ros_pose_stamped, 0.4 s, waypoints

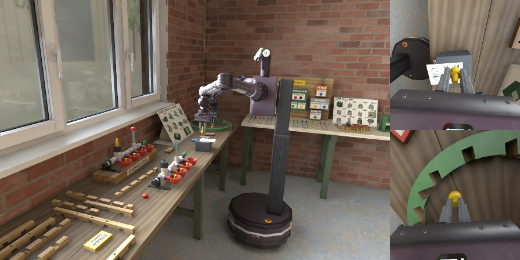R 525 -361 58, 0 0 -100, 96 -28 1, 11. L 444 257 162, 0 0 -100, 100 -2 0, 20. Base. Camera -91 2093 692, 30 -92 -27, -95 -31 2
right_pose: {position: {x: 0.5255, y: -0.3610, z: 0.0584}, orientation: {x: 0.799, y: 0.601, z: 0.001, w: 0.003}}
right_gripper: {position: 0.0112}
left_pose: {position: {x: 0.4439, y: 0.2571, z: 0.1616}, orientation: {x: 0.714, y: 0.700, z: -0.001, w: 0.000}}
left_gripper: {position: 0.0197}
base: {forward: 0.0000, left: 0.0000, turn_left: 0.000}

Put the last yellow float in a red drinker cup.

right_pose: {position: {x: 0.4944, y: -0.3154, z: 0.1158}, orientation: {x: 0.800, y: 0.601, z: 0.000, w: 0.002}}
right_gripper: {position: 0.0000}
left_pose: {position: {x: 0.4435, y: 0.2568, z: 0.1613}, orientation: {x: 0.714, y: 0.700, z: -0.001, w: 0.000}}
left_gripper: {position: 0.0000}
